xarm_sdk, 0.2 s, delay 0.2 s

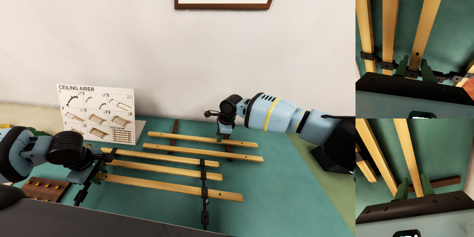R 580 -149 63, 0 1 -100, 100 0 0, 32. L 309 342 66, -1 -1 -100, -100 -1 1, 33. Base. Head 8 44. Camera 172 12 563, 71 10 -69, 14 -99 0
right.set_servo_cartesian([579.8, -148.5, 62.6, -179.8, -0.3, 89.9])
right.set_gripper_position(248)
left.set_servo_cartesian([308.7, 342.2, 66.3, 179.6, -0.6, -89.2])
left.set_gripper_position(256)
base.move(0.0, 0.0, 0.0)
head.move(8.0, 43.9)

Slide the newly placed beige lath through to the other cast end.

right.set_servo_cartesian([580.1, -148.8, 62.3, -179.8, -0.3, 89.8])
left.set_servo_cartesian([308.8, 297.2, 66.3, 179.6, -0.6, -89.2])
head.move(8.2, 43.9)
